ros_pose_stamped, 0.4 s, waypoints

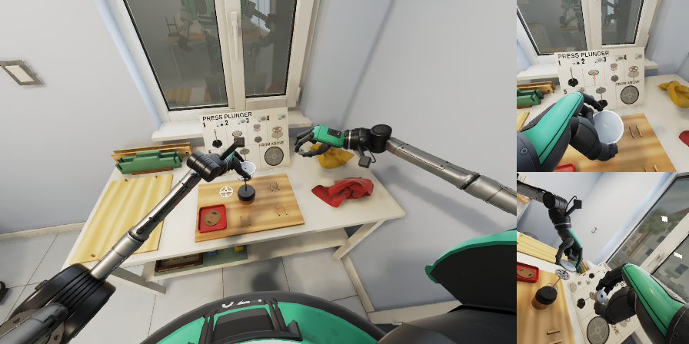R 516 -230 1041, 31 48 -82, 43 70 57, 17, tips 14 30 123, 24 62 126, 5 62 125, -11 43 56, -22 42 51. L 521 -29 982, 10 -57 -82, -98 -18 0, 46, tips 15 -5 124, 15 -88 125, 6 -45 65, -10 -43 57, -22 -41 52. Base. Head -9 47. Camera 88 -11 1435, 66 -10 -74, -15 -99 0
right_pose: {position: {x: 0.5161, y: -0.2302, z: 1.0408}, orientation: {x: 0.261, y: 0.917, z: 0.288, w: 0.085}}
right_gripper: {position: 0.0171}
right_thumb: {thumb_x: 0.0144, thumb_y: 0.0300, thumb_z: 0.1234}
right_index: {index_x: 0.0241, index_y: 0.0623, index_z: 0.1256}
right_middle: {middle_x: 0.0054, middle_y: 0.0617, middle_z: 0.1251}
right_ring: {ring_x: -0.0105, ring_y: 0.0428, ring_z: 0.0561}
right_little: {little_x: -0.0220, little_y: 0.0415, little_z: 0.0508}
left_pose: {position: {x: 0.5214, y: -0.0293, z: 0.9823}, orientation: {x: 0.731, y: -0.612, z: 0.232, w: 0.192}}
left_gripper: {position: 0.0463}
left_thumb: {thumb_x: 0.0148, thumb_y: -0.0048, thumb_z: 0.1240}
left_index: {index_x: 0.0147, index_y: -0.0876, index_z: 0.1250}
left_middle: {middle_x: 0.0064, middle_y: -0.0447, middle_z: 0.0647}
left_ring: {ring_x: -0.0097, ring_y: -0.0425, ring_z: 0.0571}
left_little: {little_x: -0.0216, little_y: -0.0408, little_z: 0.0522}
base: {forward: 0.0000, left: 0.0000, turn_left: 0.000}
head: {pan: -0.151, tilt: 0.815}

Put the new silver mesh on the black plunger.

right_pose: {position: {x: 0.5157, y: -0.2307, z: 1.0408}, orientation: {x: 0.261, y: 0.917, z: 0.288, w: 0.084}}
right_gripper: {position: 0.0024}
right_thumb: {thumb_x: 0.0152, thumb_y: 0.0410, thumb_z: 0.1201}
right_index: {index_x: 0.0230, index_y: 0.0569, index_z: 0.1241}
right_middle: {middle_x: 0.0054, middle_y: 0.0560, middle_z: 0.1226}
right_ring: {ring_x: -0.0107, ring_y: 0.0431, ring_z: 0.0560}
right_little: {little_x: -0.0216, little_y: 0.0415, little_z: 0.0508}
left_pose: {position: {x: 0.5264, y: -0.0232, z: 0.9706}, orientation: {x: 0.731, y: -0.612, z: 0.233, w: 0.191}}
left_gripper: {position: 0.0311}
left_thumb: {thumb_x: 0.0150, thumb_y: -0.0133, thumb_z: 0.1241}
left_index: {index_x: 0.0149, index_y: -0.0790, index_z: 0.1251}
left_middle: {middle_x: 0.0064, middle_y: -0.0448, middle_z: 0.0647}
left_ring: {ring_x: -0.0098, ring_y: -0.0427, ring_z: 0.0570}
left_little: {little_x: -0.0213, little_y: -0.0408, little_z: 0.0522}
base: {forward: 0.0000, left: 0.0001, turn_left: 0.000}
